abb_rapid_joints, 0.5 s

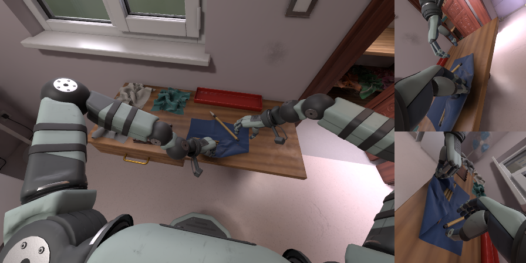R joints 101 46 74 98 43 -20 -105, 501 -120 888, 0 3 -100, 24 97 3, 45, tips 13 11 105, 17 68 105, 3 68 105, -10 69 102. L joints 104 33 56 130 22 37 -53, 407 6 849, 6 -18 -98, -75 64 -16, 0, tips 13 -37 105, 20 -45 106, 2 -38 106, -10 -38 102. Torso joints 688. Base. Head 10 55. Camera 126 12 1410, 56 10 -82, 17 -98 0
T_ROB_R: MoveAbsJ [100.7,45.5,73.7,98.2,43.2,-19.6,-105.2], vmax, fine, tool0;
T_ROB_R: g_MoveTo 44.7;
T_ROB_R: Set_thumb [12.6,10.5,104.7];
T_ROB_R: Set_index [17.4,67.6,105.3];
T_ROB_R: Set_middle [3.3,68.1,104.9];
T_ROB_R: Set_ring [-10.1,68.8,102.3];
T_ROB_L: MoveAbsJ [104.3,32.6,55.5,129.9,21.9,36.9,-52.8], vmax, fine, tool0;
T_ROB_L: g_MoveTo 0.0;
T_ROB_L: Set_thumb [13.2,-36.5,105.4];
T_ROB_L: Set_index [19.8,-45.2,106.5];
T_ROB_L: Set_middle [2.5,-38.0,105.9];
T_ROB_L: Set_ring [-10.4,-38.3,102.0];
Set_torso [688.2];
Set_base [0.0,0.0,0.0];
Set_head [10.0,55.1];

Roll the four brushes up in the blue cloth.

T_ROB_R: MoveAbsJ [99.9,35.3,71.8,89.5,42.9,-25.4,-111.0], vmax, fine, tool0;
T_ROB_R: g_MoveTo 45.3;
T_ROB_R: Set_thumb [12.7,10.3,104.7];
T_ROB_R: Set_index [17.3,67.8,105.3];
T_ROB_R: Set_middle [3.3,67.4,105.2];
T_ROB_R: Set_ring [-10.2,68.6,102.3];
T_ROB_L: MoveAbsJ [103.0,33.7,55.9,129.7,21.5,33.8,-58.2], vmax, fine, tool0;
T_ROB_L: g_MoveTo 0.2;
T_ROB_L: Set_thumb [16.5,-69.8,88.9];
T_ROB_L: Set_index [15.0,-23.5,96.3];
T_ROB_L: Set_middle [4.8,-29.1,100.7];
T_ROB_L: Set_ring [-10.3,-37.8,101.6];
Set_base [-0.1,0.0,0.0];
